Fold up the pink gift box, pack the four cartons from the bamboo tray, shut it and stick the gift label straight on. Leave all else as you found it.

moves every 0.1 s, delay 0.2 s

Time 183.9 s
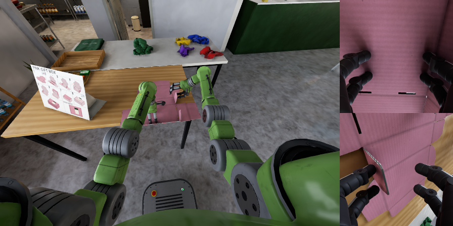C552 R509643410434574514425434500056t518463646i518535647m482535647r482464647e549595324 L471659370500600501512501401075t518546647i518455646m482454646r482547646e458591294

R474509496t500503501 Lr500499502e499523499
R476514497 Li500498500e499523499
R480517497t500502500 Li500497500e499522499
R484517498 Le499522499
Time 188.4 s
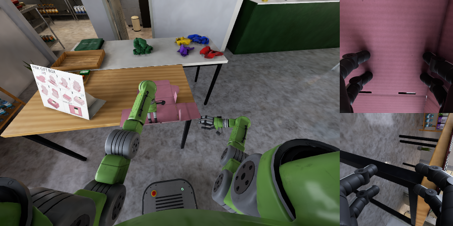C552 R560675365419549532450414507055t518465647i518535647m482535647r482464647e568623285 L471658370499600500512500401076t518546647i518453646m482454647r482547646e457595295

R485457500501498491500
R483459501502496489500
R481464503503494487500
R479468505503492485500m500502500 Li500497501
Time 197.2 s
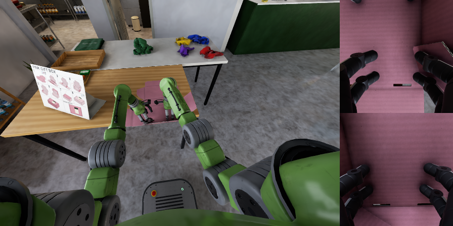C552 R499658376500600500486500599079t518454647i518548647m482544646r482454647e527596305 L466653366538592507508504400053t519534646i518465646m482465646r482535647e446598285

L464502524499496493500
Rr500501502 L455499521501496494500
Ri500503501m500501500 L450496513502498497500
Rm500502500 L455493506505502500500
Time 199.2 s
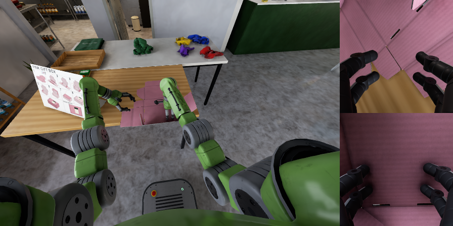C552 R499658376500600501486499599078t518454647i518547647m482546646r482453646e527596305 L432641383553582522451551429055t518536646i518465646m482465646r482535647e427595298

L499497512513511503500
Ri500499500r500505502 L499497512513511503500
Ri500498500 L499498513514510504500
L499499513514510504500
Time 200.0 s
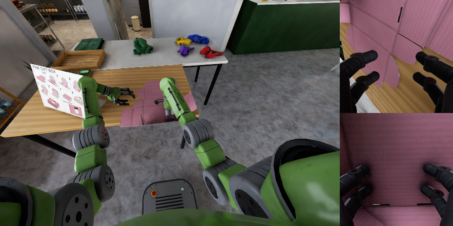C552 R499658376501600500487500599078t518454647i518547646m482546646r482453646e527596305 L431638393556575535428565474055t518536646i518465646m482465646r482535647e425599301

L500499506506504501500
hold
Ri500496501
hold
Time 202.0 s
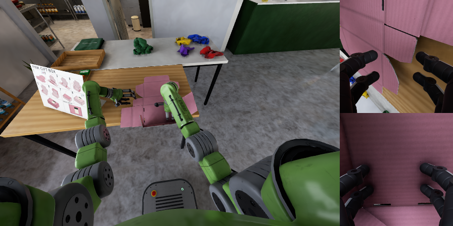C552 R500657375499598518487482597073t518454647i518543647m482546647r482455647e530602293 L431645399557572540424565492055t518536646i518465646m482465646r482535647e425602303

L516503503
Ri500503500 L516501503
R501509500m500500499r500506501 L514500503
R501510500501500501500 L512500502
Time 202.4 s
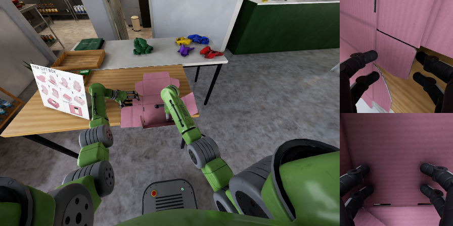C552 R500656375498597525487475596074t518453647i518543646m482546647r482455647e532605289 L436650401557572540424565492055t518536646i518465646m482465646r482535647e427604303

R501511502496500501500r500505501 L508500502498500499500
R501512503490500500500i500501500r500505502 L503499503496500499500
R500512504487500499500i500501500r500504502 L501499504494500498500t500499500
R500512503487500499500 L500499504494500498500
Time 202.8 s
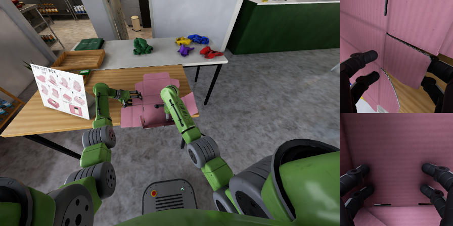C552 R500657375498598522487478597076t518453647i518545646m482546646r482455646e531604291 L441650402557572540425565491055t518536646i518465646m482465646r482535647e429604304

R501514501490500500500r500504502 L500499503495500498500
R501515500493500500500i500502501 L502497502495500499500
Ri500503501 L510491502495500499500
Ri500504501 L518486504496500499500t501499500
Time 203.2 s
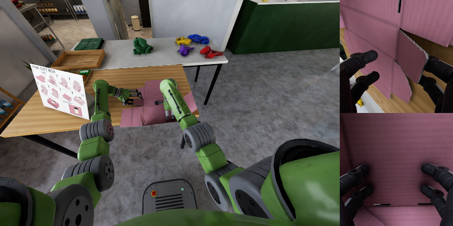C552 R499658375500600503487497599075t518453647i518544646m482546646r482454646e528597302 L441650402559573534427566486055t518536647i518465646m482465646r482535647e428598308

R502514497500500501500 L523485504497500499500
L524486504
Ri500505501 L526490504t500498500
L527494504
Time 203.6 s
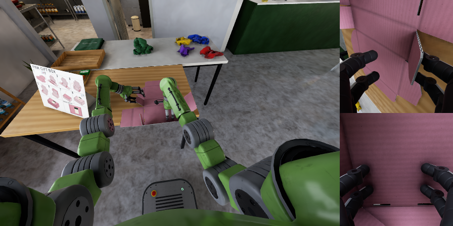C552 R499658376500600500487500599075t518453647i518544646m482546646r482454647e527595305 L447645404560574530428567482056t519536647i518465646m482465646r482536647e430594311

Ri500506501 L528500505
L527506505
L525512504
Ri500507501 L522516504
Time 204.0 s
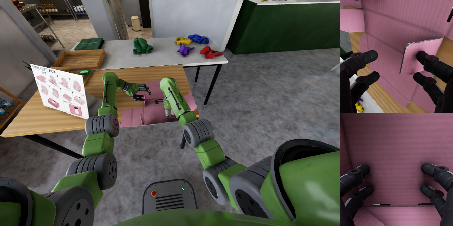C552 R499658376500600500487500599075t518453647i518544646m482546646r482454647e527595305 L458642406560574529428566481055t519536647i518465646m482465646r482536647e435594312

Rr500504501 L518518503
L513517502t499499500
Ri500508501 L506511501
hold
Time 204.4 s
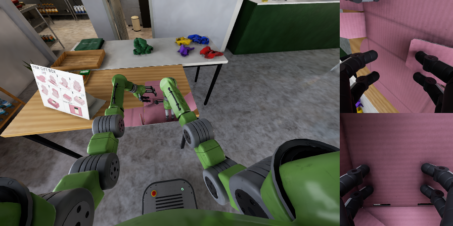C552 R499658376500600500487500599075t518453647i518544646m482546646r482454647e527595305 L468648407561574529428567481054t519535647i518465646m482465646r482536647e440596313

Lt500501500
Ri500508501 L501501501t500502500
Ri500509501 L500500501t500504500i500498500m500498500r500502500
L492491499t500511500i500493500m500492500r500507500
L482483498t500518500i500488500m500487500r500512500
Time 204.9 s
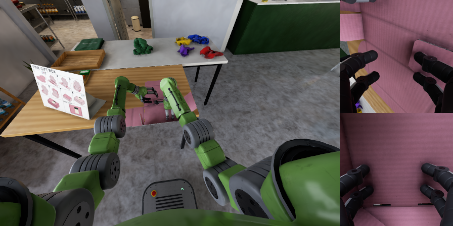C552 R499658376500600500487500599075t518453647i518545646m482546646r482454646e527595305 L469650407561574529428567481053t518533646i518465646m482465646r482536647e440597313

Ri500510501 L475480497t501518500i500489500
R501515498r500503502 L472484496t501514500
Ri500510501 L470488496501500500500t500503500
L469491495502500501500t500496500
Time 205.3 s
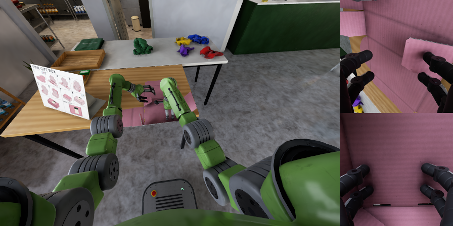C552 R499658376500600500487500599075t518453647i518545646m482546646r482454646e527595304 L462644406560574530428567481078t518549646i518455647m482455647r482545647e437595312

Ri500511501 L469489494502499501500t500493500
L471486494501496499500
Ri500512501 L479488496494490494500
Ri500513501 L487492498487484489500
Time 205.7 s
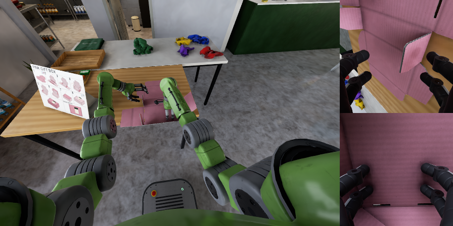C552 R499658376500600500487500599075t518453647i518544647m482546646r482454646e527595305 L449639404560574532427566483082t519550646i518452647m482452646r482547647e431594310

L492495501483481487500
Ri500513500 L495497501482480486500
L495498501482480486500
Ri500514500 L495497501483480487500e495498500
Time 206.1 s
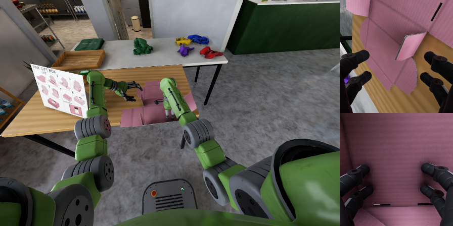C552 R499658376500600501487499599075t518453647i518544647m482546646r482454646e527596305 L442635403562571534443571458080t519548646i518452647m482452646r482547647e427591309

L495496502483480487500e495500499
Rr500503502e501506498 L496498501482480486500e495503499
Ri500514500 L495497501482480486500e495502498
L496498501482480486500e496501497
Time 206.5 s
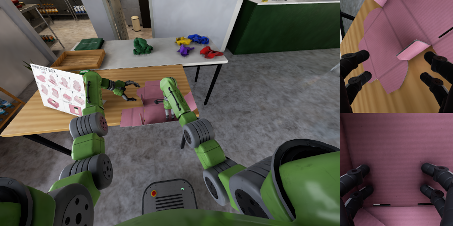C552 R499658376500600500486500599075t518453647i518545647m482546646r482454647e527595305 L440632403566567535474564427080t519548646i518452647m482452646r482547647e425589309

Re501505498 L501498502482481486500e498503499
Ri500514500 L509501503481483485500
Ri500514499r500503502 L523503505479485485500
L534505508479487485500
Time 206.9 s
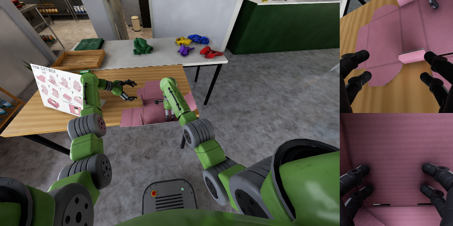C552 R499658376500600500486500599076t518453647i518546647m482546646r482454647e527595305 L439631403569562537510543410080t519548646i518452647m482452646r482547647e424590309

L537512508481490486500
Ri500506500 L534518506485493489500
Ri500503500m500500501 L524523504491496494500
Ri500501501 L515526502
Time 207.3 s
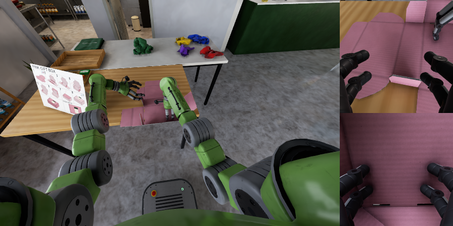C552 R499658376501600500486500599085t518453647i518554646m482546646r482453647e527594305 L451633405575557533533509406080t519548646i518452647m482452646r482547647e427587312

Ri500499501 L511528501
Ri500497501 L510528501
Ri500496501 L509526501
Ri500494500m500501501 L507521501
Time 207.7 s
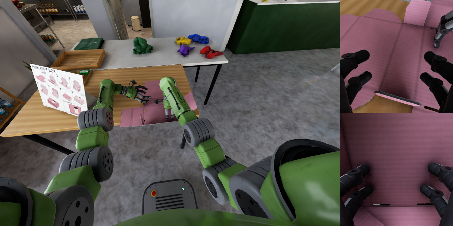C552 R499658376501600500486500599085t518454647i518554646m482546646r482453647e527594305 L459644406577556531537500407080t519548646i518452647m482452646r482547647e430589315

R502515496i500493500r500504501 L505512501
Ri500492500r500505501
Ri500492500
Ri500492500
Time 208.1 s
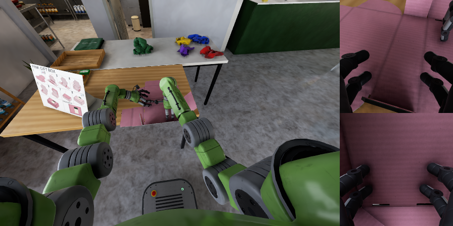C552 R499658376501600500486500599082t518454647i518552646m482545647r482453647e527594305 L462653406577556531537500407080t519548646i518452647m482452646r482547647e431592316

Rm500502500 L501501498t500503500i500497500m500497500r500504500
R502517496i500494501 L501501492t500509500i500491500m500491500r500509500e503521485
R502519496r500505502 L502500484500500499500t500514500i500486500m500486500r500514500e504531477
R502519496i500496501m500502501r500506502e502513498 L502495483500501497500t500516500i500483500m500483500r500517500
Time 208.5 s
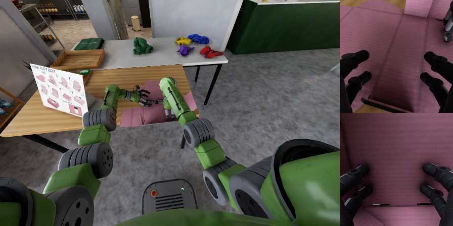C552 R499658376501600501486500599077t518453647i518546646m482546647r482453646e527594304 L462653406577556531537500407081t519548646i518452647m482452646r482548647e431592316

L502490486500501495500
Rm500503501 L501487487499501492500t500507500m500493500
Rr500507502 L501485486499501491500m500498501
L501484483499501489500t500501500
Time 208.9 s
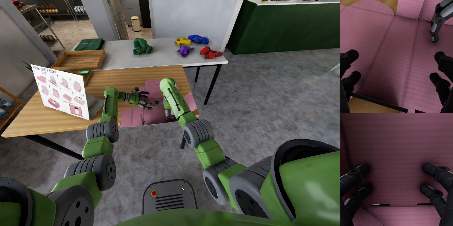C552 R499659377501600501486499599076t518453647i518546646m482545646r482453646e527596305 L462651400579553530536499407115t519566647i518435647m482432646r482565647e432602308

Ri500497501 L501483480499502488500m500505502
Rm500504501r500508502 L500483477498502487500m500509503
Ri500498501m500504501r500509502 L500484475497503486500m500513504
Ri500500501 L501487472497504486500m500515505
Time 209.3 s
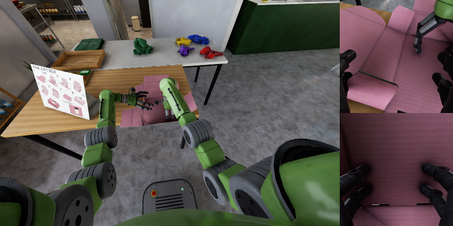C552 R499659377501600501486499599075t518453647i518545646m482545647r482452646e527596305 L462643393587541528534493406120t519568647i518433647m482422643r482567647e431605303

Ri500502501 L500491470498505486500m500517506
Rm500503500r500509502 L500497469499506486500m500518506
Ri500504501r500509502 L500503469500507487500m500519506
Ri500504501m500502500 L500509472499507488500m500519505
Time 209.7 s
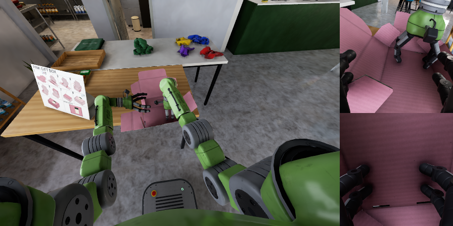C552 R499659377501600501486499599072t518453647i518542646m482547647r482453646e527596305 L462636382594524523527486405120t519568647i518433647m482424644r482567647e430608296

Ri500504501r500509502 L500513477498506489500m500516504
L500512487497504493500m500510502
Ri500504501m500499500 L501509496m500503500
Lm500497499
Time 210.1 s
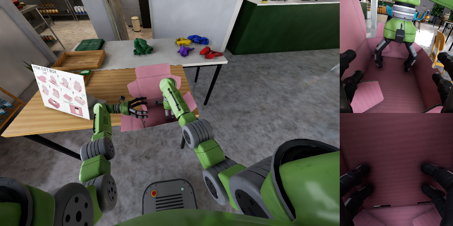C552 R499659377500600501486499599075t518453647i518544647m482548647r482454646e527596306 L461635371599508515516486402119t519568647i518433647m482441649r482567647e428611294

Rm500498500 Lm500494499
R501502502500500500500i500505501 Lm500491498
Rm500497500r500508503 Lm500489497
Rm500498500 Lm500488497
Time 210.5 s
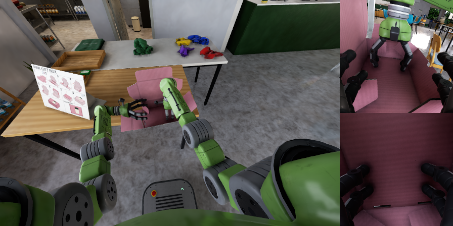C552 R499659377500600500486500599075t518453647i518544646m482549647r482454646e527596306 L461636369599506514514485402119t519568647i518433647m482445650r482567647e428611293

Ri500500499r500501500 Lm500485496
Ri500498499 Lm500484496
Rr500500499 Lm500484495
Ri500498500r500499500 Lm500485495
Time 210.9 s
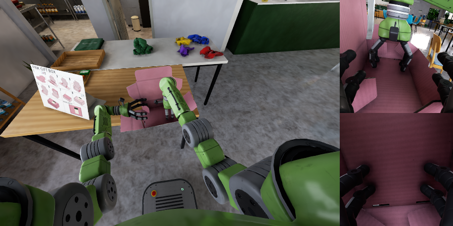C552 R499658376501600500486500599079t518453647i518549647m482546647r482457648e527595305 L461636369599505513514486402119t519568647i518433647m482441649r482567647e428611292

R500500500500500500500i500499500r500498500 Lm500485494
R500500500r500498500 Lm500486494
Rr500497500 Lm500486494
hold
